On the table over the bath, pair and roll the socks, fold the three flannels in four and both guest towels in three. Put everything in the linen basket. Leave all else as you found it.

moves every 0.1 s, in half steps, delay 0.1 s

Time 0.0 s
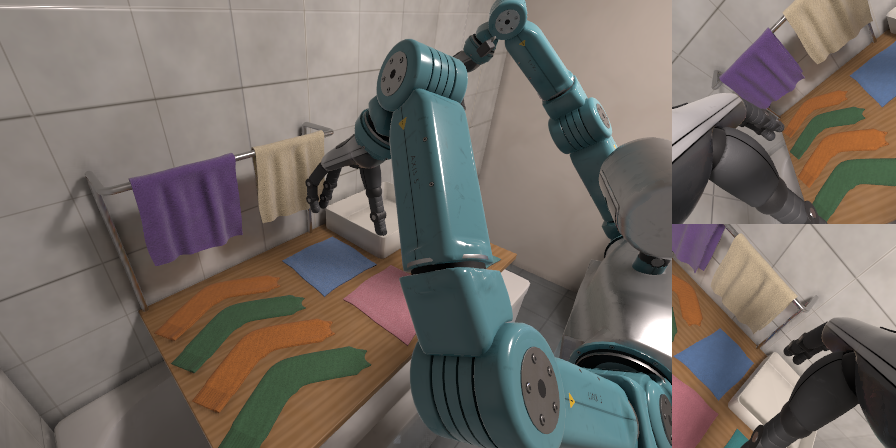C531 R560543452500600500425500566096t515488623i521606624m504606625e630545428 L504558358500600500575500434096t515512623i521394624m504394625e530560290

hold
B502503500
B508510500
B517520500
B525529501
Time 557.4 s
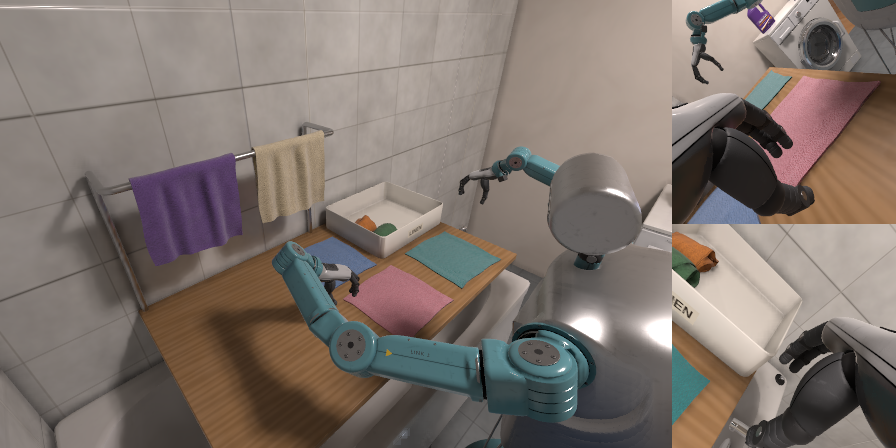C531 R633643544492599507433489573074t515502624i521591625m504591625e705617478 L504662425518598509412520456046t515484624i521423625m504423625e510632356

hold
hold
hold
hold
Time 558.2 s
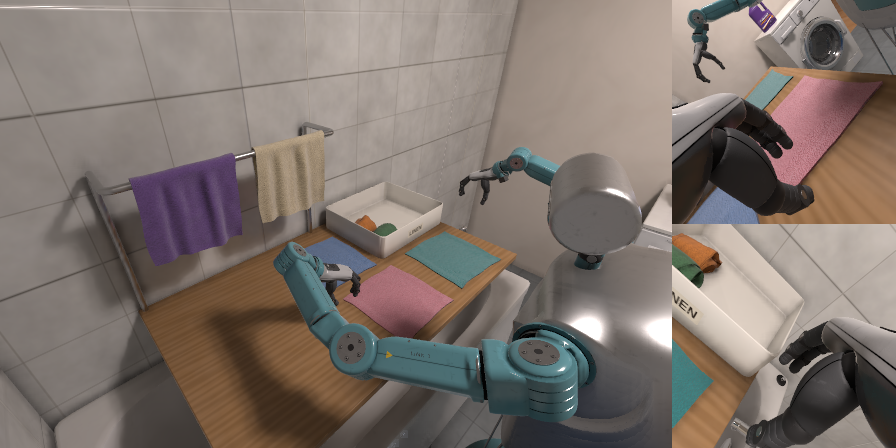C531 R631643539493599508431489571067t515506624i521587625m504588625e707617476 L505663424517598509414519453042t515481624i521425625m504424625e509634353

R476510428499486499500t500512500i500488500m500488500 L523498487499482501500t499500500i500501500m500501500
R473514419499484499500t500511500i500490500m500489500 L528500486497480503500t500497500i500502500m500501500
R472514415499482499500t500503500i500495500m500495500 L531500486497478503500t500500501m500501500
R469514415499482499500t500502500i500497500m500497500 L532500485499478501500t500499500
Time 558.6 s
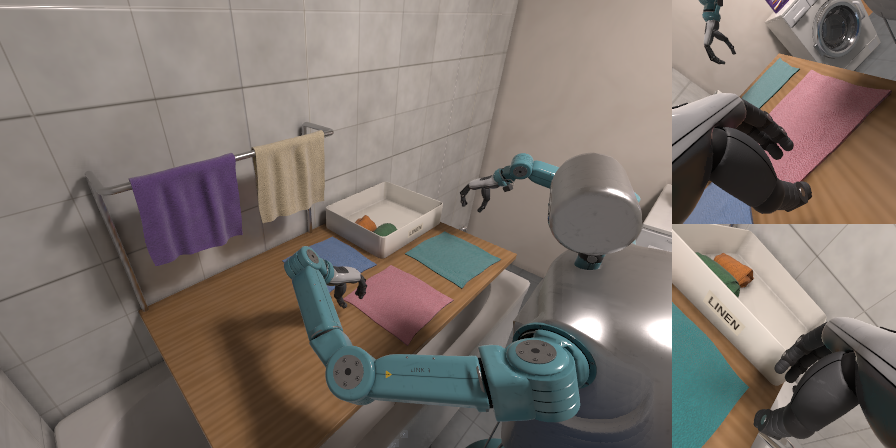C531 R625646523493600507423490563040t515519624i521574625m504574625e711615473 L511662421514599509421516441037t515478624i521427625m504426625e507638342

R468518416497482500500t500499500i500499500m499500500 L532500485499478501500t500495499i500504500m500502500
R466518417497482500500t500504500i500497500m500498500 L532500485497478503500t500501500i500501500
R465520416499482499500t500502500i500499500m500499500 L533500486497478503500t500502500
R464522417499482499500t500503500i500499500 L536500486499478501500
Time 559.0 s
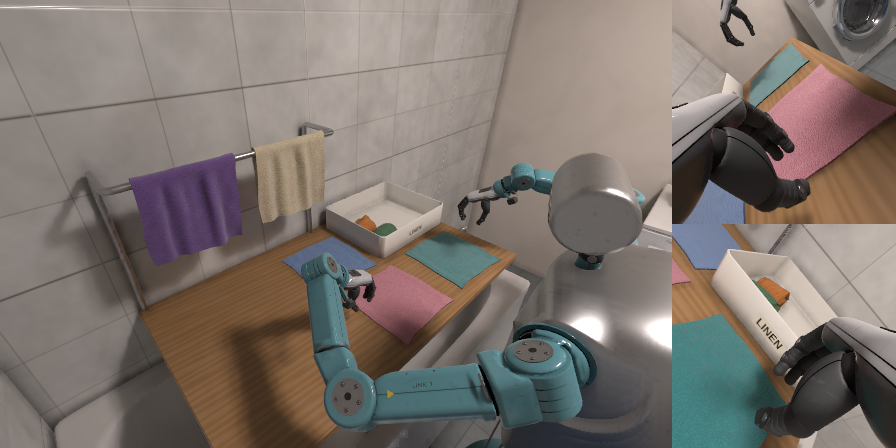C531 R618650505493600505415491552037t515520625i521571625m504572625e712615473 L517662418510599510432514428035t515478624i521428625m504427625e507640332

R464522417497482500500t500501500i500501500 L536500486499478501500t500501500
R462522419497482500500 L536500486497480503500
R461524420499480499500 L536500486497478503500
R459524421499480499500 L536502486499476501500
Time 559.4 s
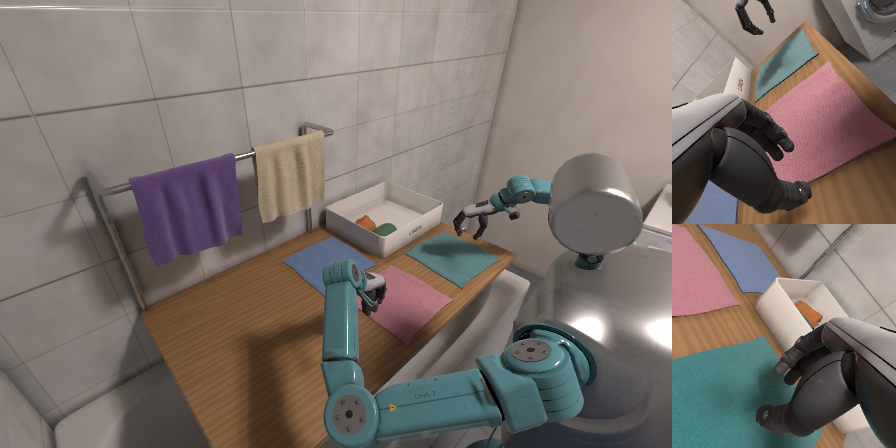C531 R610655487493600503409493540036t515521625i521572625m504572625e707618476 L525662415506599509444511418036t515479624i521428625m504427625e507640325

R458524423499480499500 L536504486497474500500e499490472
R459528424500480497500e447524528 L536508486496472501500
R457530425500478497500 L537512488496470501500
R457530425499478499500 L539518487494470500500
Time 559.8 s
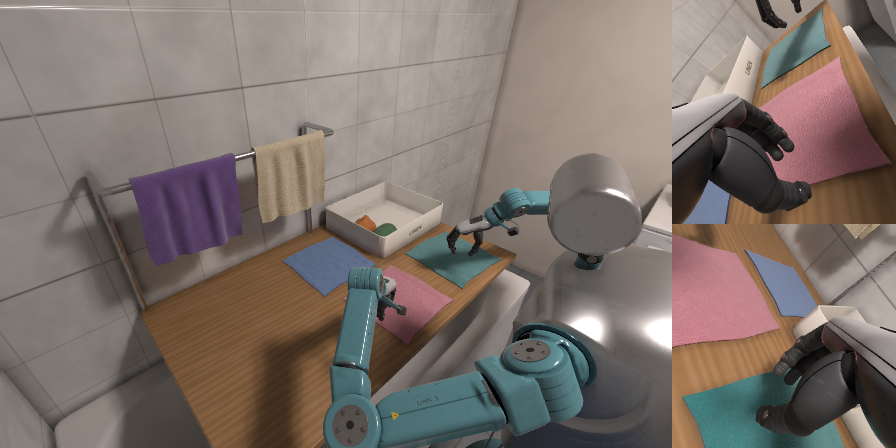C531 R600660470495600502403494526036t515521625i521572625m504572625e697624482 L533664412503600507463508408036t515479624i521428625m504427625e507638320

R456534424497480497500 L539522487494470500500
R454536428499480499500 L540526488496468501500
R456536430499480499500 L540528491496470501500
R460534437500482497500 L537526491497474500500
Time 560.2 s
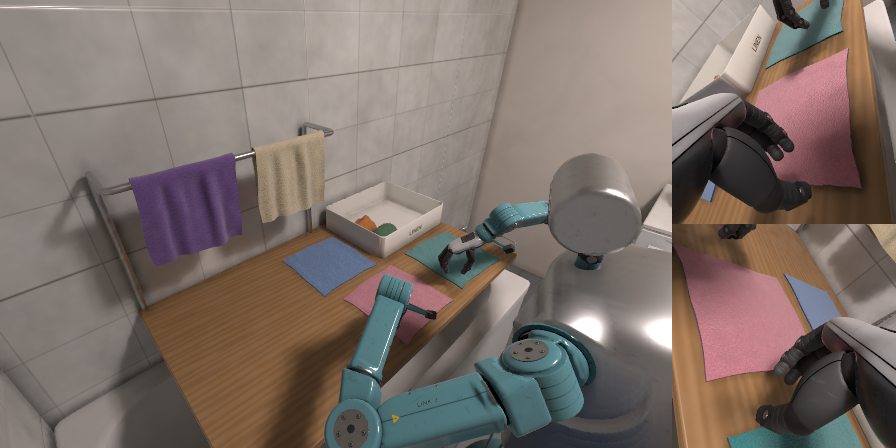C531 R591668455496600501401496511036t515521625i521572625m504572625e681633486 L541669409501600504485504401036t515479624i521428625m504427625e507641320

R465530446500484497500 L533524492497476500500
R472524460499488499500 L524518494497482500500
R480516472499492501500 L517512495499488501500
R489508485500496500500 L509506498499494501500
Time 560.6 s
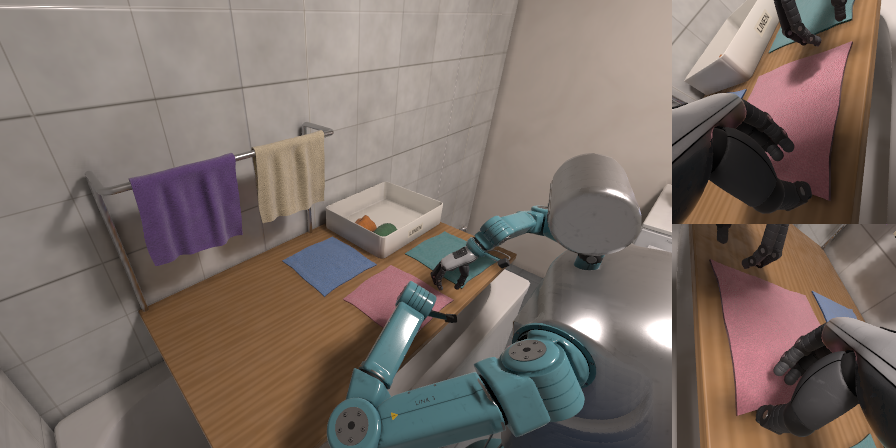C531 R585673446497600500400497502036t515521625i521572625m504572625e670639486 L547673408500600503499503400036t515479624i521428625m504427625e509645323

R497502494500498500500 L504502499
hold
hold
R497506500 L498504504
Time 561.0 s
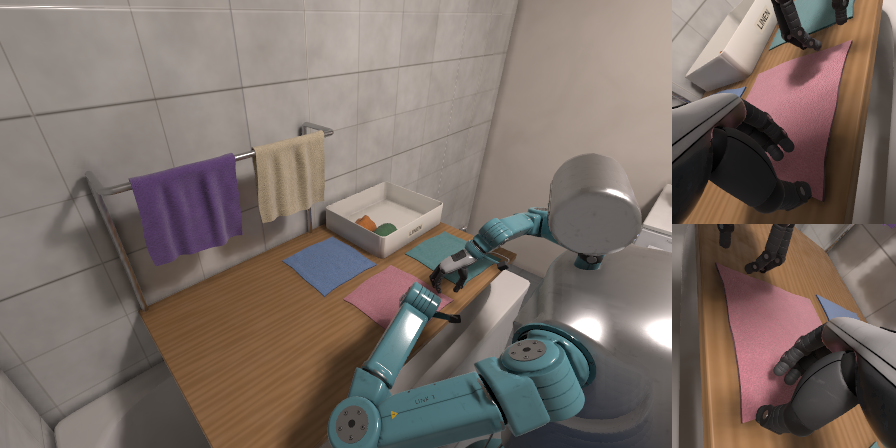C531 R584674445497600500400497501036t515521625i521572625m504572625e669639486 L547674408500600502499502400036t515479624i521428625m504427625e509645323

R496512501 L497512508
R493520501 L495520512
R493526501 L496526514
R494530500 L498530510
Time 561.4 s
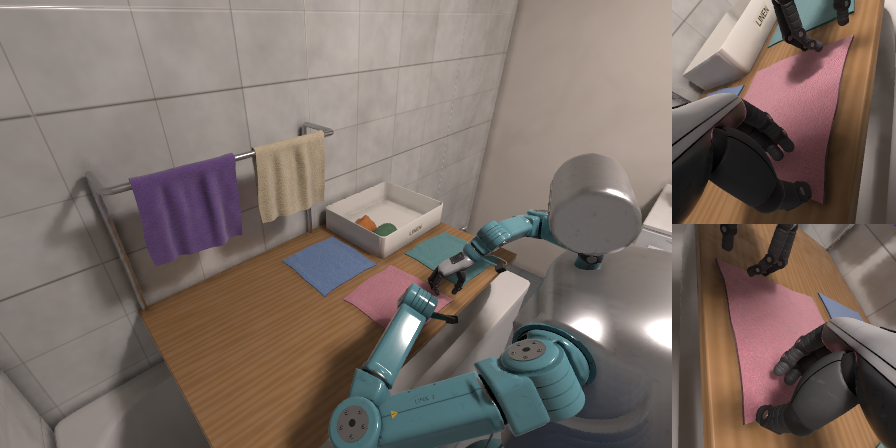C531 R583678445498600500400498501036t515521625i521572625m504572625e669642486 L547677410500600502499502400036t515479624i521428625m504427625e510647324

R497530500 L498530504
R499522499 L500522500
R500514500 L500514500
L500508500
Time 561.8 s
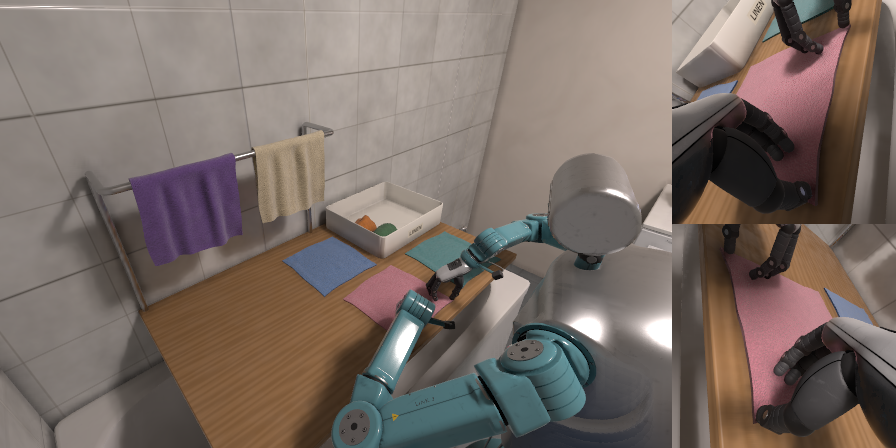C531 R583682445497600500400497501036t515521625i521572625m504572625e669644485 L547682411500600502499502400036t515479624i521428625m504427625e511650323

R500504500
hold
hold
R499502501t500503500i500498500m500498500e499494501 L500502503t500497500i500502500m500502500
R496502501t500505500i500495500m500495500 L500502506t500495500i500504500m500504500
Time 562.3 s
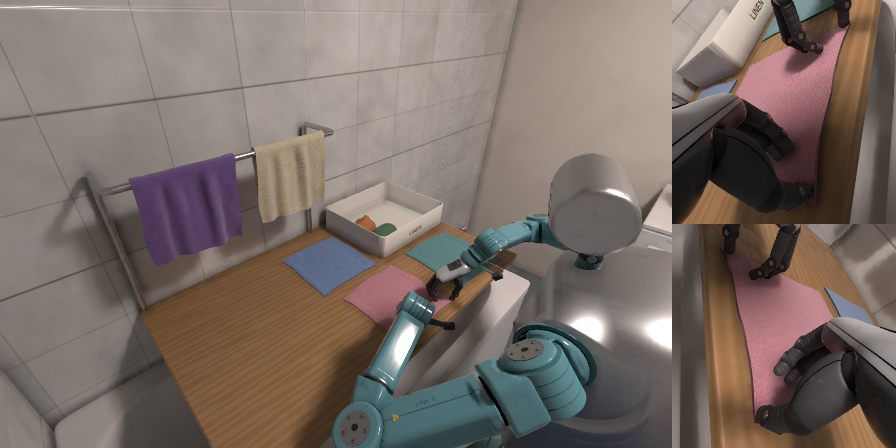C531 R583682445497600500400497501036t515521625i521572625m504572625e669644485 L547682411500600502499502400035t515479624i521429625m504428625e511650323

R493502501t500505500 L500502506i500504500m500504500
R494502500t500505500i500495500m500495500 L500502506t500496500i500504500m500504500
R494502500t500505500i500495500m500495500 L500502506t500496500i500504500m500504500
R494502500t500505500i500495500m500495500 L500502506t500496500i500504500m500504500
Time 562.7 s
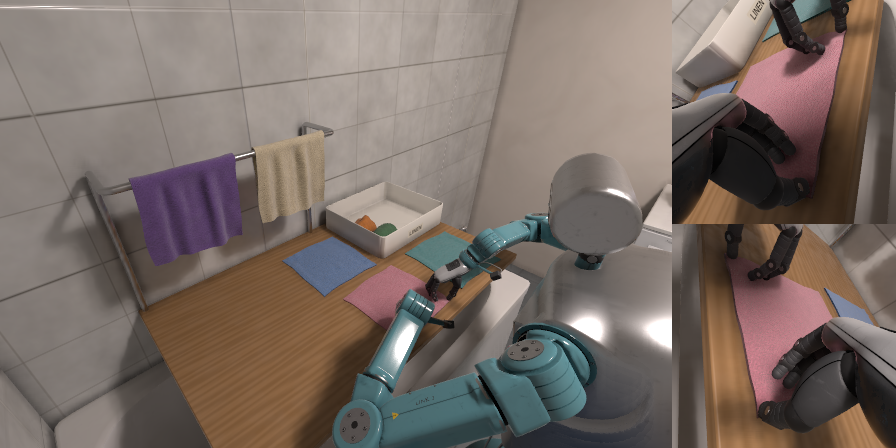C531 R581682445497600500400497501024t515527625i521566625m504566625e668644485 L547682412500600502499502400025t515474624i521434625m504433625e511650325

R494502500t500505500i500495500m500495500 L500502506t500496500i500504500m500504500
R496502501t500505500i500495500m500495500 L500502506t500496500i500505500m500504500
R494502503t500505500i500495500m500495500 L500502506t500496500i500505500m500504500
R493502501t500505500i500494500m500495500 L500502506t500496500i500505500m500504500
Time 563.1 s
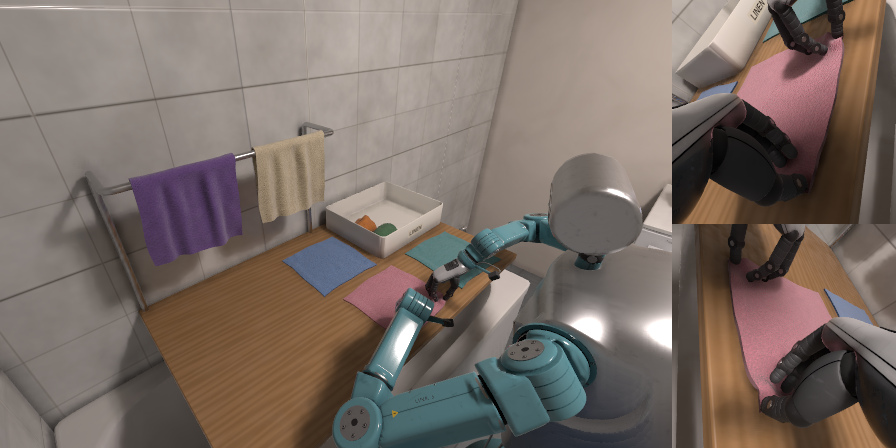C531 R580682445497600500400497501013t515532625i521560626m504560625e667644485 L547682413500600502499502400016t515470624i521439625m504438625e511650326

R494502500t500506500i500494500m500495500 L500502506t500495500i500505500m500505500
R496502501t500506500i500494500m500495500 L500502506t500495500i500505500m500505500
Rt500506500i500493500m500495500 Lt500495500i500506500m500505500
Rt500507500i500493499m500494500 Lt500495500i500506500m500505500
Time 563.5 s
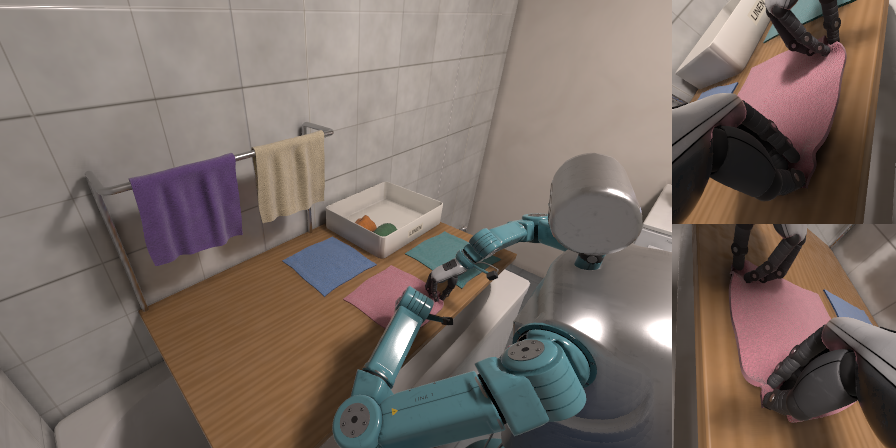C531 R579682445497600500400497501003t515536626i522554626m504555626e666644485 L547682414500600503499503400006t515465625i521444626m504443625e511650327

R500504500i500492498m500494499 Lt500495500i500507499m500505500
Rt500507498i499495498m500497498 Lt500494500i500507499m500506500
Rt500512496i499492497m500495497 Lt500494499i500506498m500506499
Rt501516494i498490496m501494497 Lt500492499m500507499
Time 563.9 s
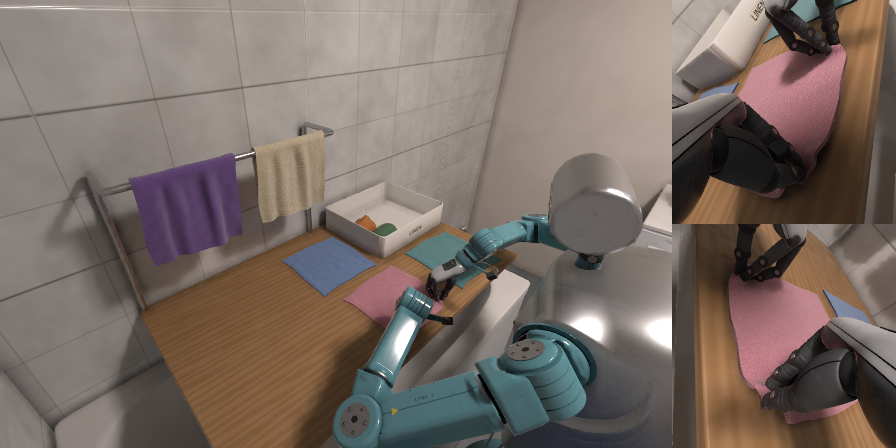C531 R579682445497600500400497501002t515536626i521551626m504554626e665644485 L547682415500600503499503400000t515461625i521452625m504448626e511650327

Rt501517495 Lm500504499
Lt501492499m500501499
Lt501493498i499503499m501504498
R501502501 L499502499t502489496i499506498m501505498
R500498503499500499500 L497498500t502487495i499508497m501506498
